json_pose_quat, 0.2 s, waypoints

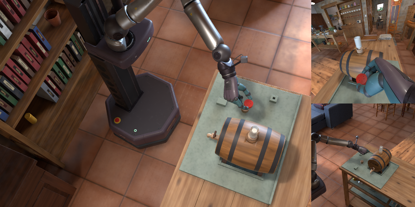R 739 -18 231, 70 12 -71, 17 -99 0, 19, tips 15 24 124, 15 70 125, 6 45 63, -10 43 56, -22 41 51. Base. Camera 892 -639 1547, -34 29 -90, 84 53 -14
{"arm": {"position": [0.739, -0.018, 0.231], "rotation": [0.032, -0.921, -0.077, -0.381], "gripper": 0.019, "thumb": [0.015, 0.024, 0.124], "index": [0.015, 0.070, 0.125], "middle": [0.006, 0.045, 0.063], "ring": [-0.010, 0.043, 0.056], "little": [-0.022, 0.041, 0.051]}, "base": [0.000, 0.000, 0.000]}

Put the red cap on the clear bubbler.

{"arm": {"position": [0.737, -0.068, 0.278], "rotation": [0.019, -0.923, -0.045, -0.381], "gripper": 0.004, "thumb": [0.016, 0.042, 0.119], "index": [0.017, 0.053, 0.120], "little": [-0.021, 0.040, 0.052]}}
